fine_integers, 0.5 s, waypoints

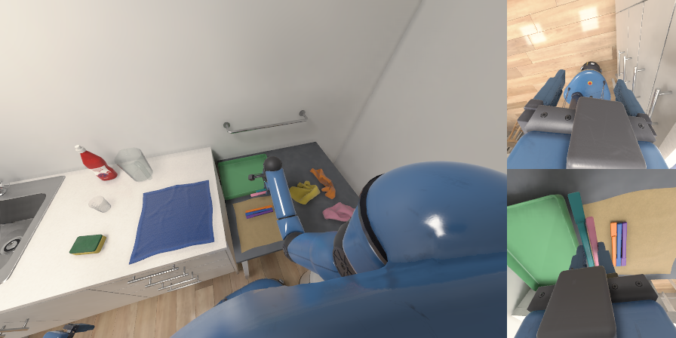R 513 -306 887, 10 -2 -99, -98 18 -10, 25. L 251 515 864, 0 0 -100, 85 -53 0, 94. Base. Head -25 50. Camera 100 -32 1638, 58 -27 -77, -42 -91 0
51290,-30603,88740,-19730,23574,-1271,2523,25126,51506,86437,-27475,-15217,-2,9400,0,0,0,-4349,8713

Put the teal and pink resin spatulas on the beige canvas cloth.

46639,-24473,83540,-20124,24035,-280,2261,25171,51503,86358,-27478,-15219,-4,9400,4,-7,0,-4322,8732
